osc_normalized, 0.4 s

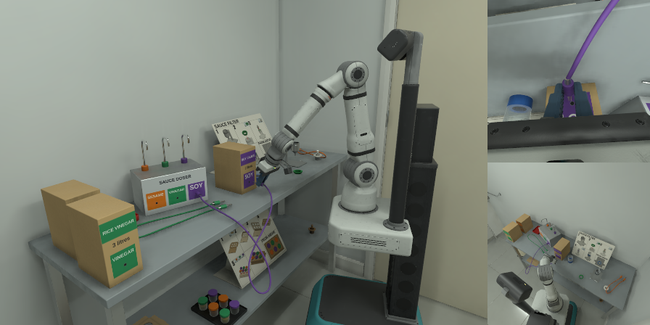R 467 111 875, 47 -18 -86, 36 93 1, 15. Base. Camera 91 1397 1370, 32 -90 -29, -95 -32 -4

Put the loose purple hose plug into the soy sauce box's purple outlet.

[0.058, -0.012, -0.004, 0.003, 0.028, -0.001, 1.00, 0.000, 0.000, 0.000]
